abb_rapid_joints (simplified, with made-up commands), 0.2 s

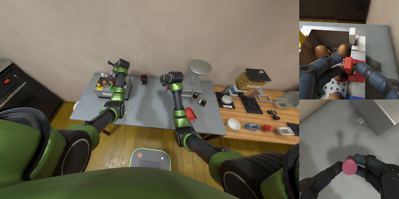R joints -16 21 100 14 -79 132, 652 -68 159, 31 -18 -93, -52 -86 0, 15, tips 0 -17 145, 12 15 146, -12 15 146. L joints 5 36 68 -37 -65 163, 714 441 162, -13 72 -68, 99 8 -11, 22, tips 0 20 145, 12 -19 147, -12 -19 147. Torso joints 617. Base. Camera 104 9 808, 52 7 -85, 12 -99 0
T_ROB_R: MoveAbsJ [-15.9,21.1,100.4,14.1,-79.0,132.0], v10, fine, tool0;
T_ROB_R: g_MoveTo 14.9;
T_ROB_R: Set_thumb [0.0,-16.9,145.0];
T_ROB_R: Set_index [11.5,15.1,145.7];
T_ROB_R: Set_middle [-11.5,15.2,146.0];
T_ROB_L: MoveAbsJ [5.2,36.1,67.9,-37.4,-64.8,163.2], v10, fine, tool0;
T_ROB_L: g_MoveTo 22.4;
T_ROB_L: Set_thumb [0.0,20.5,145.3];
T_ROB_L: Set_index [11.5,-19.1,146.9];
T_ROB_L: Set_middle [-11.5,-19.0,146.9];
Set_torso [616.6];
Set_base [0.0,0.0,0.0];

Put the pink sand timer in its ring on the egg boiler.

T_ROB_R: MoveAbsJ [-16.1,21.2,100.4,14.0,-79.1,132.2], v10, fine, tool0;
T_ROB_R: g_MoveTo 0.1;
T_ROB_R: Set_thumb [0.0,-5.2,140.5];
T_ROB_R: Set_index [11.5,5.7,141.9];
T_ROB_R: Set_middle [-11.5,4.3,142.2];
T_ROB_L: MoveAbsJ [5.1,36.0,68.4,-37.3,-65.1,163.0], v10, fine, tool0;
T_ROB_L: g_MoveTo 23.0;
T_ROB_L: Set_thumb [0.0,20.3,145.2];
T_ROB_L: Set_index [11.5,-20.1,146.9];
T_ROB_L: Set_middle [-11.5,-19.5,146.4];
Set_base [0.0,0.1,0.0];
